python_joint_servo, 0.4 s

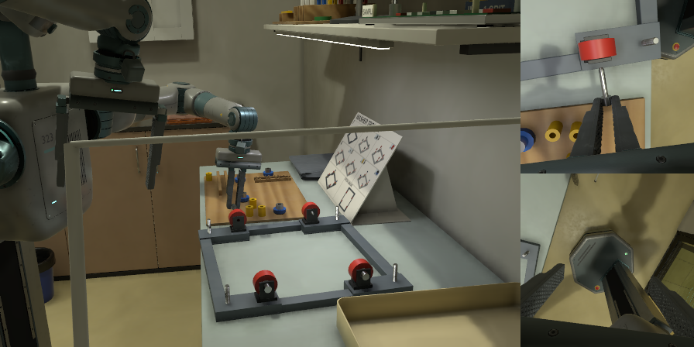R joints 159 42 -132 130 -35 80 -60, 334 -224 356, -21 0 -98, -85 -50 18, 128. L joints 77 80 -84 127 -88 90 -23, 394 422 73, -14 -5 -99, -93 -35 15, 14. Torso joints 662. Base. Camera 710 -953 594, -16 94 -29, 99 16 -3
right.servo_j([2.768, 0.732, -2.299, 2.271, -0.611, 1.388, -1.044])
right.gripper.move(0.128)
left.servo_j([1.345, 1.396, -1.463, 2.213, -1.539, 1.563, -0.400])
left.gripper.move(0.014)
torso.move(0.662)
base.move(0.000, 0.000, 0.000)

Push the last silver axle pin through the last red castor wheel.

left.servo_j([1.327, 1.399, -1.470, 2.215, -1.558, 1.541, -0.400])
left.gripper.move(0.000)
